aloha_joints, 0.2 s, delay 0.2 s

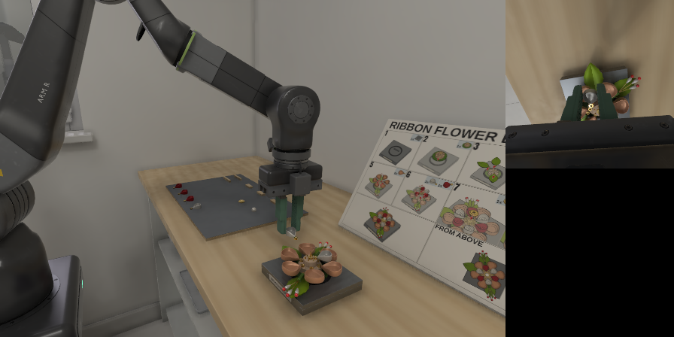R joints 13 38 81 1 61 -97, 550 -174 88, -1 1 -100, 100 -10 -1, 20. Torso joints 384. Base. Camera 247 -601 346, 45 85 -27, 88 -47 -1
[0.219, 0.670, 1.414, 0.009, 1.064, -1.696, 0.18, 0.384, 0.000, 0.000, 0.000]

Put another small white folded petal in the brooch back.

[0.260, 0.719, 1.382, 0.000, 1.046, -1.837, 0.17, 0.384, 0.000, 0.000, 0.000]
